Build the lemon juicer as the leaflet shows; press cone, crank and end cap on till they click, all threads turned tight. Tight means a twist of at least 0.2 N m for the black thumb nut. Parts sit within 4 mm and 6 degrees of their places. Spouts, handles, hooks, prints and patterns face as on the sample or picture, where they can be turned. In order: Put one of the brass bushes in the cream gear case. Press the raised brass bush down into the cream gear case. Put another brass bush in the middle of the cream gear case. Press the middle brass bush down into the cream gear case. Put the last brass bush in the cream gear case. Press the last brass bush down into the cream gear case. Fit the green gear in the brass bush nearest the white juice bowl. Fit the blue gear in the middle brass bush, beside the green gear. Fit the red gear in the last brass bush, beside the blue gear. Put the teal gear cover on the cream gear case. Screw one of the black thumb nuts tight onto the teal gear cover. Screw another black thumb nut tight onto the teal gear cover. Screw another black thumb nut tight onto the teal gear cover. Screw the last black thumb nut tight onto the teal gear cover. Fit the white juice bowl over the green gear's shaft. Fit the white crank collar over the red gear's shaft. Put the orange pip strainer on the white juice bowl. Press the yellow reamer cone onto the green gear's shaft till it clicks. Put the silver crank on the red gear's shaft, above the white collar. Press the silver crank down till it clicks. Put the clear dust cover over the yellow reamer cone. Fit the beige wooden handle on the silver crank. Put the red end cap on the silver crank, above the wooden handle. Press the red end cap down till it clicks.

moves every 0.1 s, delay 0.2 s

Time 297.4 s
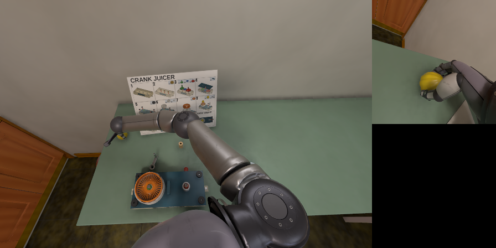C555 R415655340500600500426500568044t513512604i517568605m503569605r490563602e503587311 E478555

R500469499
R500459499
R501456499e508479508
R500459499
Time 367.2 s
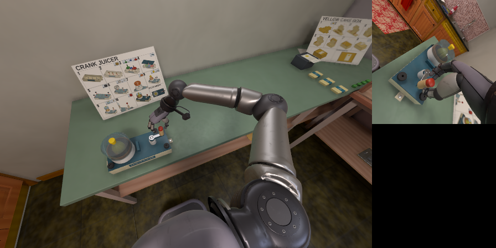C555 R474622330500600500408500462030t513518604i520560605m505560606r492534556e564574317 E478555

Rt500504500i500495500m500494500
Rt500504500i500495500m500494500
Rt500504500i500495500m500494500
Rt500504500i500495500m500499499
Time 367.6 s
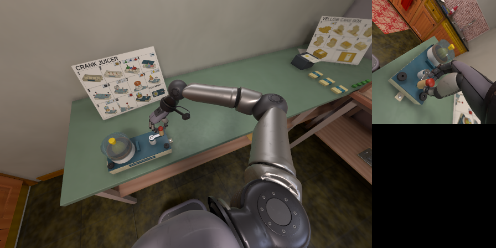C555 R474622330500600500408500462018t513523604i520554605m505553606r492534556e564574317 E478555

Rt500499500i500495500
hold
Rt500506499i500498499m500495499r500500499
R499500500t501511497i499497498m500493498r500500498
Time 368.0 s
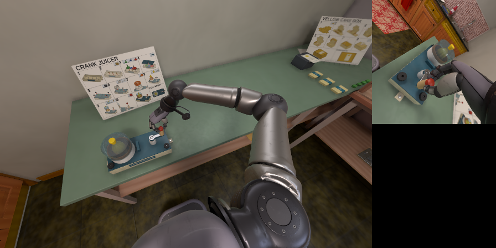C555 R474622330500600500408500462015t513523605i520550606m505552605r492534555e564574317 E478555

Rt501507499i499498499m500495499r500500497
Rt501507498i499497499m500495498
Rt501508498i499496499r500500498
Rt501509498m499494498r500500498
Rr500500498
Rr500500498
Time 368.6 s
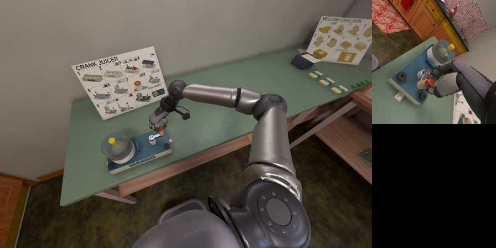C555 R474622330500600500408500462013t513525604i520550605m505551606r492534551e563575317 E478555

Rr500500498
R499499499t501510497m500494497r500500498
R498499497501502498500i499495498m500493497r500501498
R496497496501505497500t501511497
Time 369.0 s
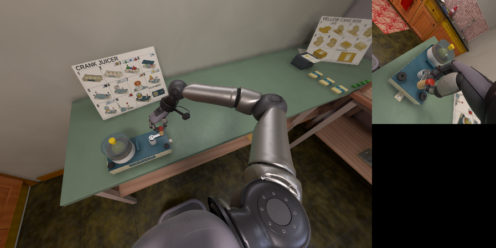C555 R474622330500600500408500462013t512525605i520550605m505551606r492534549e563575317 E478555

R495496494502507495500
R494496494502507495500
R494496494503505494500r500501499
R493496496503502495500
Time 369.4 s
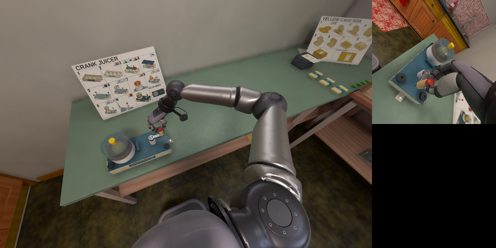C555 R472622328506600502405506469013t513525604i520549605m505550605r492535548e562572317 E478555

R494496497502501495500t500512497m500493497
R496496497501500497500t500514496i499495498m500492496r499501499
R497497498t501515495i499494498m500491496
hold
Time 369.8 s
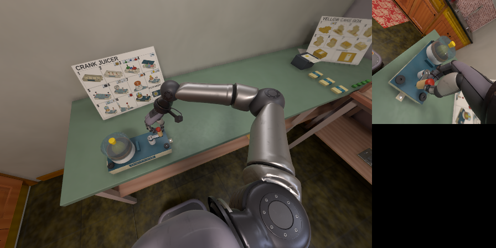C555 R471621328511599504405512470012t513525605i520549605m505550605r492536547e559570318 E478555

hold
Rt500516495
hold
R499498498
R500499499501498501500
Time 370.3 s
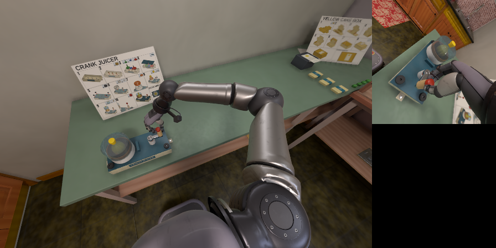C555 R471621328511599504405512470012t513525605i520549605m505550605r491536546e559570318 E478555

R501500500501496502500
R502500500501495503500
R502500500500494503500e505507499
R503500500500496503500
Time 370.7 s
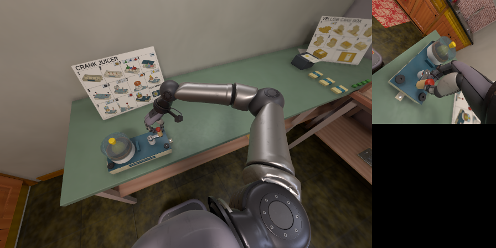C555 R471621328509599506406510467012t513525604i520549605m505550605r491536546e560571318 E478555

hold
hold
hold
hold
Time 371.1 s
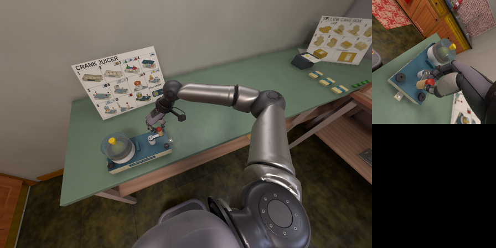C555 R472621328506600506407507464012t513525604i520549605m505550605r491536546e561572317 E478555

R500499499500500500500t500508498i500498499m500495498
Rt500501500i500499500m500499500
Rt500498500i500501500m500501500
Rt500497500i500503500m500503500
Rt500497500i500504500m500504500
Rt500493500i500509500m500509500r500499502
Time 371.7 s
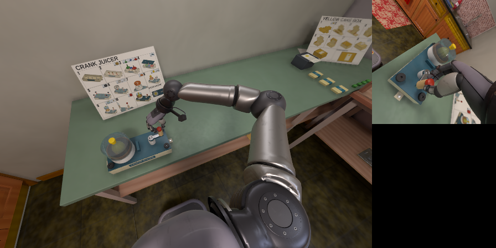C555 R472621329505600505407507464016t513523605i520550605m505552606r491536546e561572317 E478555

Ri500508500m500508499r500499504
Rt500497500r500499504
Ri500503500r501499505
Rr501499504
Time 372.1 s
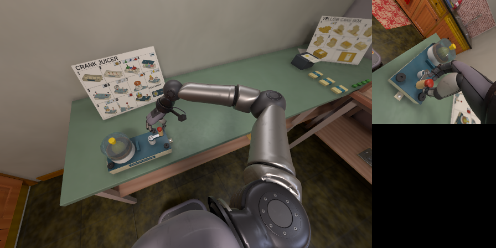C555 R472621329505600505407507464030t513517605i520559605m505560605r491535549e561572317 E478555

Rr500499504
hold
hold
R499498499r500500501
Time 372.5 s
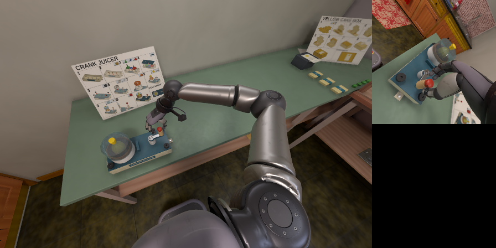C555 R472621329505600506407507464032t513517605i520561605m505561605r492534554e561572317 E478555

R499497499
hold
hold
hold
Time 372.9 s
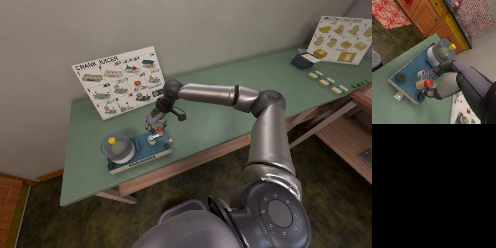C555 R472621329505600506407507464032t513517605i520561605m505561605r491534555e561572317 E478555

R499488498t500496499i500504500m500504500
R500476499t500488499i500513500m500512500
R504461501499500501500t500487500i500514500m500513500
R510454503497500502500e509488496
R518452506496500503500t500495500e516491493
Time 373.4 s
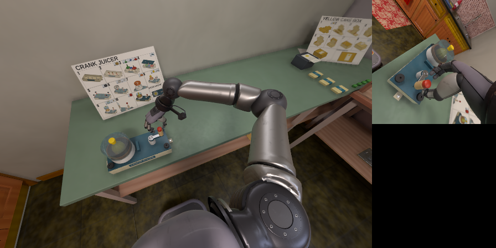C555 R472616328505600505407507464046t512510604i520569605m505569605r491534556e562569317 E478555

R524455508496500504500
R524463508
R519471507498500502500
R511482504
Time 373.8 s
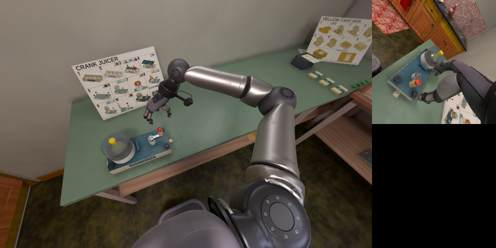C555 R479601331501600501407502463060t512503604i520576605m505575605r491534556e567566315 E478555

hold
hold
R500500499500500500500
hold
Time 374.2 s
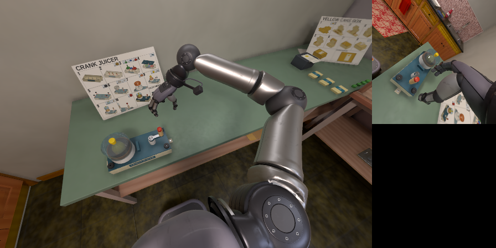C555 R482595333500600500407500463060t512503604i520576605m505575605r491534556e569565314 E478555

hold
hold
hold
R499499499
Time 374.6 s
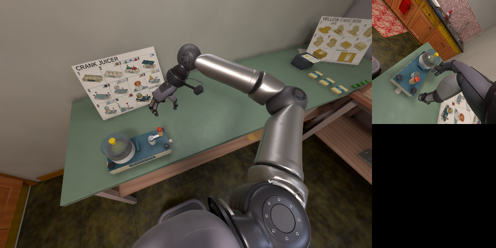C555 R483595333500600500407500463060t512503604i520576605m505575605r491534556e569565314 E478555

hold
hold
hold
hold
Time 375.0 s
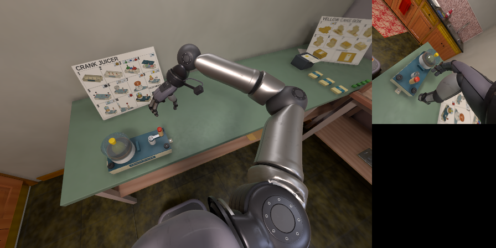C555 R483595333500600500407500463060t512503604i520576605m505575605r491534556e569565314 E478555

hold
hold
hold
hold
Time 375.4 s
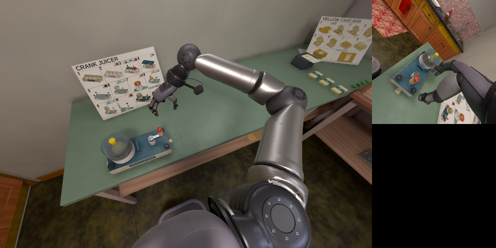C555 R483595333500600500407500463060t512503604i520576605m505575605r491534556e569565314 E478555

done
